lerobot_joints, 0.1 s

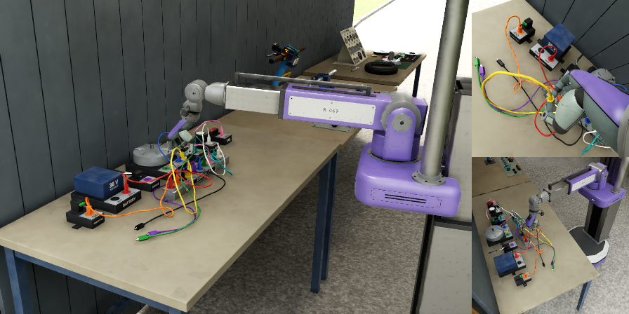R joints -5 93 154 3 -75 11, 719 90 177, -34 12 -93, 94 -5 -35, 0, tips 18 36 105, 19 59 104, 7 33 70, -8 29 64, -17 31 56. Torso joints 693. Base. Camera 87 1556 805, 27 -89 -37, -95 -30 1
{"j1.pos": -5.0, "j2.pos": 92.6, "j3.pos": 154.3, "j4.pos": 2.8, "j5.pos": -75.4, "j6.pos": 10.6, "grip.pos": 0, "thumb_x.pos": 17.9, "thumb_y.pos": 36.1, "thumb_z.pos": 104.7, "index_x.pos": 18.8, "index_y.pos": 59.0, "index_z.pos": 103.6, "middle_x.pos": 6.7, "middle_y.pos": 32.7, "middle_z.pos": 70.1, "ring_x.pos": -7.6, "ring_y.pos": 29.1, "ring_z.pos": 64.0, "little_x.pos": -16.9, "little_y.pos": 31.0, "little_z.pos": 56.4, "t1.pos": 693.2, "forward.pos": 0.0, "left.pos": 0.0, "turn_left.pos": 0.0}

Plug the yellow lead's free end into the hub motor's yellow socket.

{"j1.pos": -3.1, "j2.pos": 92.7, "j3.pos": 150.8, "j4.pos": -4.2, "j5.pos": -75.2, "j6.pos": 29.0, "grip.pos": 0, "thumb_x.pos": 20.2, "thumb_y.pos": 56.3, "thumb_z.pos": 88.3, "index_x.pos": 22.9, "index_y.pos": 41.8, "index_z.pos": 92.5, "middle_x.pos": 6.7, "middle_y.pos": 32.8, "middle_z.pos": 70.1, "ring_x.pos": -8.0, "ring_y.pos": 29.3, "ring_z.pos": 63.2, "little_x.pos": -16.3, "little_y.pos": 31.0, "little_z.pos": 57.2, "t1.pos": 693.2, "forward.pos": 0.1, "left.pos": 0.1, "turn_left.pos": 0.0}
